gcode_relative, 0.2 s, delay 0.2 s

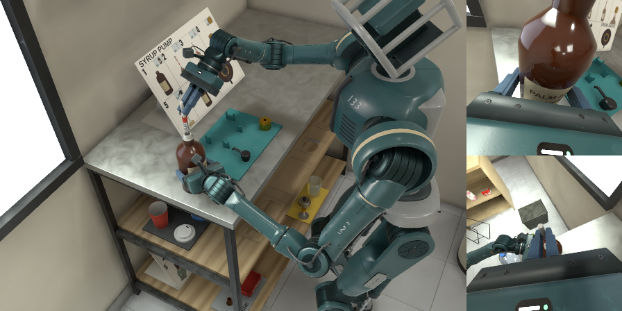R 559 -41 301, 53 58 -62, 75 -66 2, 8. L 561 -38 78, 51 -79 -35, -84 -54 0, 85. Base. Camera 311 1024 1140, 8 -72 -69, -100 -5 -7

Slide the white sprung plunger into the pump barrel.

T1 G91 G1 X0.1 Y0.2 Z-5.0 A0.0 B0.0 C0.0 S0.5
T2 G91 G1 X0.0 Y0.0 Z0.0 A0.0 B0.0 C0.0 S75.1
